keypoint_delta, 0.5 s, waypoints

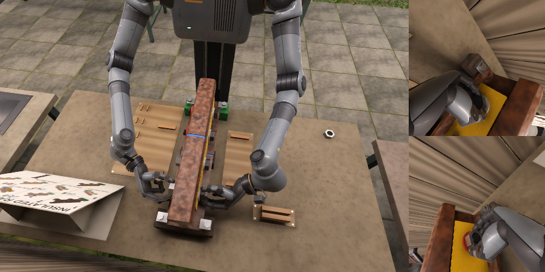R -116 680 202, 99 0 -16, -14 49 -86, 29, tips 15 23 123, 25 68 124, 6 69 125, -13 40 60. L 0 680 181, -99 2 15, 4 -91 42, 30, tips 17 -21 123, 25 -66 124, 6 -69 125, -13 -41 60. Base. Camera 795, 0 86 51, 100 0 0

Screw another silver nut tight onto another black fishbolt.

R500500499496495473505507527t507532489i499485496m500485494r500502497 L500503500502525509497467489t503470490i499514495m500517492r500499496
